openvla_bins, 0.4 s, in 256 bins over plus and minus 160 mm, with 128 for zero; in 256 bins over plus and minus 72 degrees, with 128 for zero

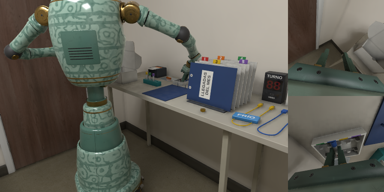R 303 -122 1621, -24 76 61, -76 24 -61, 11. L -534 -253 1693, 32 29 90, 95 -13 -29, 45. Base. Camera 437, -5 -95 -32

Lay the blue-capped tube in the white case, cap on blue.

128 132 129 128 128 128 60 128 128 128 128 128 128 104 128 128 128
